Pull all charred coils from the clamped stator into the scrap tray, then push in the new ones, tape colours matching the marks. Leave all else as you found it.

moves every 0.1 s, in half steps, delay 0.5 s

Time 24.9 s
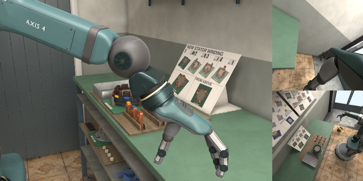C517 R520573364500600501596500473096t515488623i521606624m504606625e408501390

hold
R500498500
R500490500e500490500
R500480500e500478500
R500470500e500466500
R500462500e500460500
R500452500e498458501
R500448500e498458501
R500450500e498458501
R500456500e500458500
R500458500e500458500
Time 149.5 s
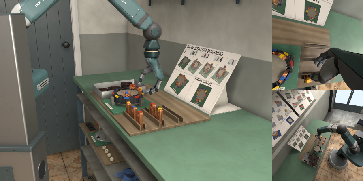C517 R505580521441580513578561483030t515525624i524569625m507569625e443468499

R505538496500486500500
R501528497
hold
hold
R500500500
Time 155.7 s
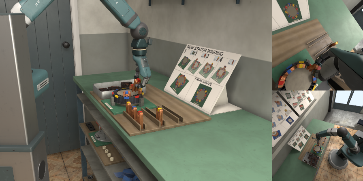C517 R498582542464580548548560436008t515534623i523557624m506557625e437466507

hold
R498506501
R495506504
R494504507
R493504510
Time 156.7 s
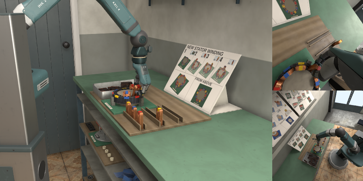C517 R498589542465580549548560436007t515534623i523555624m506556624e440469508

R496502506t500495500i500508500m500507500
R500502500t500495500i500509501m500507500
Rt500498501i500506502m500505501
Rt500501501i501502501m500501501
Ri501499500
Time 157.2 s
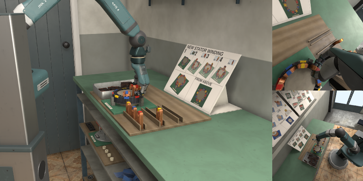C517 R496590544465580549548560436014t515530624i523558624m506560625e440469510

Ri500499500
R501500497
R507498490
R512498483
R511506486
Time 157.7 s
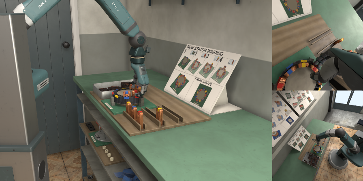C517 R496590545464580548548560436026t515527625i524567625m506567625e440469510

R506514493
R499514498
R500512500
hold
R498508501
Rt501503499
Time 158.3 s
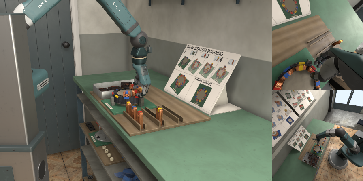C517 R498590542464580549548560436025t515527625i524567626m506567625e441470509

hold
R496502502t501504499
R498480501t501505500
R500456500t501502500i500502500m500503500
R505444491500490500500t500499500
R510448480500480500500t499497500
R520468467499468503500
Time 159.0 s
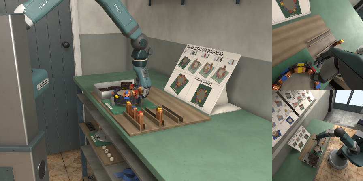C517 R498592542465580549548560436028t515524624i524567626m506567625e442471509

R528488456499456503500
R534498445500446500500t500499500
R536500439502440499500
R536500435500438500500
R537500437500438500500
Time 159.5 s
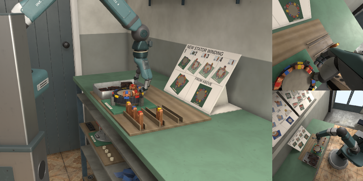C517 R499582540461580546552560440028t515526624i524569626m506569625e438466506

R535500438500436500500
R534500436500436500500
R533500438500438500500
R530502442500442500500
R524510452500452500500
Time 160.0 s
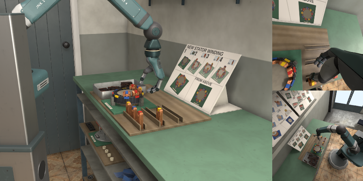C517 R507580524443580521575560472030t515525624i524569626m506570625e444470500

R518520463499464498500
R510532480500478500500
R505536491500490500500
R501526497
R499510498
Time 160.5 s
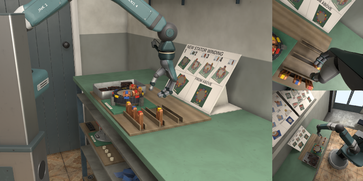C517 R517581506441579487578561517030t515524624i524569626m506570625e451476494

hold
hold
hold
R498524501
R497548499
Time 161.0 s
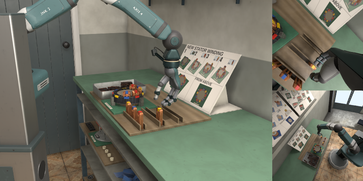C517 R520588501444580476573561532030t515524624i524569626m506570625e455481492

R497554499
R500546500t500505500i500494500m500495500
R498532501
R498520501i500494500m500495500
R500508500t500504500i500494500m500495500
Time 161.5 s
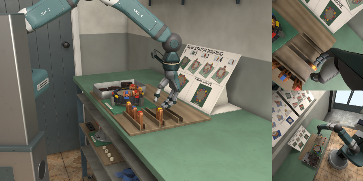C517 R520591500444580476573561532030t515524624i524569626m506570625e456482493

Rt500504500i500494500m500495500
R499502498t500501499i500499499m500499499
Rt500505498i499498498m500498498
R498502501500498500500t501509497i499496498m500497498
R500500500t501509498m500496499
